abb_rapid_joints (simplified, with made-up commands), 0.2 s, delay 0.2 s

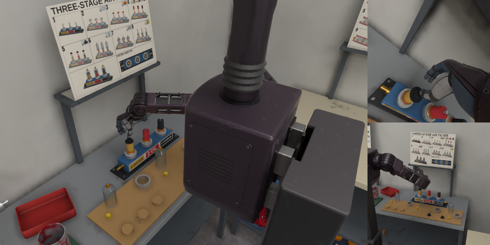R joints 37 40 -47 83 28 -60 44, 571 -244 154, -1 1 -100, 99 -16 -1, 24, tips 13 22 104, 20 59 106, 6 58 105, -8 34 55, -18 33 50. Torso joints 851. Base. Camera -91 410 852, 42 -70 -58, -85 -53 2
MoveAbsJ [37.5,40.3,-46.8,83.2,28.4,-60.1,44.4], v10, fine, tool0;
g_MoveTo 24.3;
Set_thumb [12.7,21.6,104.0];
Set_index [20.3,58.8,105.6];
Set_middle [5.5,58.2,104.9];
Set_ring [-8.1,33.8,55.0];
Set_little [-17.7,33.0,49.7];
Set_torso [851.2];
Set_base [0.0,0.0,0.0];

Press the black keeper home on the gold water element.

MoveAbsJ [37.4,41.1,-46.5,85.4,28.1,-61.7,45.1], v50, fine, tool0;
g_MoveTo 27.2;
Set_thumb [12.6,19.1,104.8];
Set_index [20.3,59.3,105.6];
Set_middle [5.5,58.6,104.9];
Set_ring [-8.1,33.8,55.1];
Set_little [-17.5,33.0,49.7];
Set_base [0.2,0.0,0.0];
